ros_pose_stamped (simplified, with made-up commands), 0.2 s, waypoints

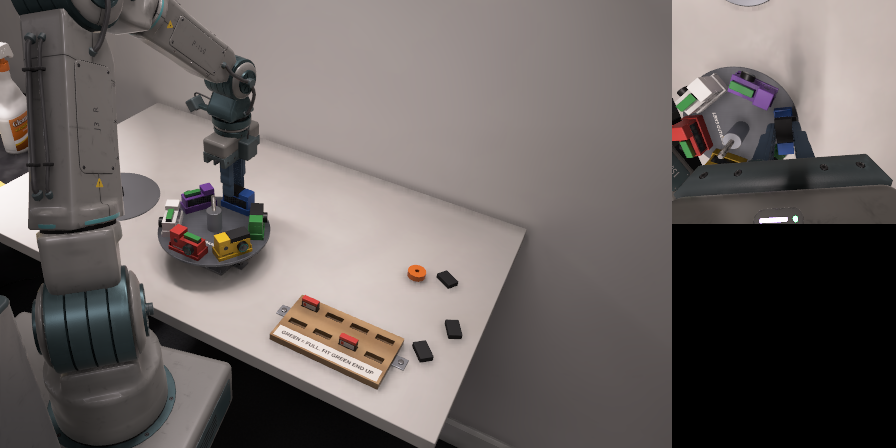R 521 5 113, 0 0 -100, 97 -24 0, 23. Camera -363 -355 759, 78 14 -61, 23 -97 8
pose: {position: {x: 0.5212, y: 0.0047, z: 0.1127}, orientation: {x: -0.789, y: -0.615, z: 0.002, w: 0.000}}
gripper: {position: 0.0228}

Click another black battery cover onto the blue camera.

pose: {position: {x: 0.5210, y: 0.0049, z: 0.1147}, orientation: {x: -0.789, y: -0.615, z: 0.002, w: 0.000}}
gripper: {position: 0.0138}
